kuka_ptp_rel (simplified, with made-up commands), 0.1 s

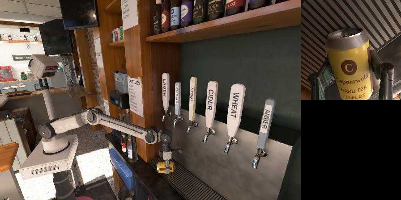R joints 31 72 106 0 91 163, 814 -480 53, -1 0 -100, -25 -97 0, 63. Torso joints 481. Base. Camera 493 -1209 782, 28 92 -28, 95 -30 -4

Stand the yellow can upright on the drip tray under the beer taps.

PTP_REL {A1 0.12, A2 -1.55, A3 1.21, A4 0.30, A5 -1.59, A6 -0.13}
GRIP(57.7)
